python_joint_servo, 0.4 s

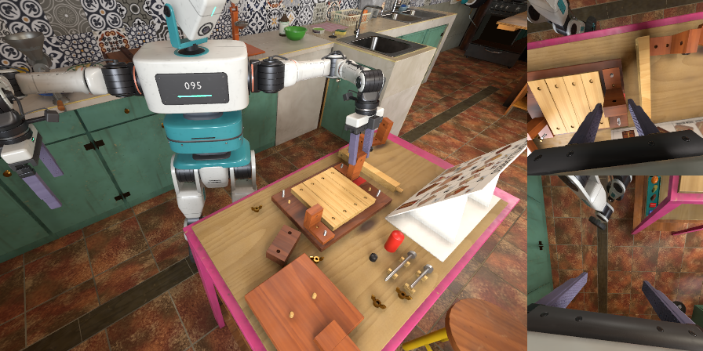R joints 105 85 -90 121 -81 102 -77, 341 -390 175, 0 0 -100, 92 40 0, 128. L joints 99 124 -88 126 86 -92 32, 231 538 135, 15 9 -98, -50 87 0, 60. Torso joints 382. Base. Camera 882 137 678, -73 8 -68, 9 100 1
right.servo_j([1.834, 1.488, -1.577, 2.113, -1.420, 1.780, -1.340])
right.gripper.move(0.128)
left.servo_j([1.736, 2.158, -1.539, 2.207, 1.502, -1.613, 0.559])
left.gripper.move(0.060)
torso.move(0.382)
base.move(0.000, 0.000, 0.000)

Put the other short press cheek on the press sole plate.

left.servo_j([1.734, 2.135, -1.419, 2.182, 1.571, -1.717, 0.599])
left.gripper.move(0.064)
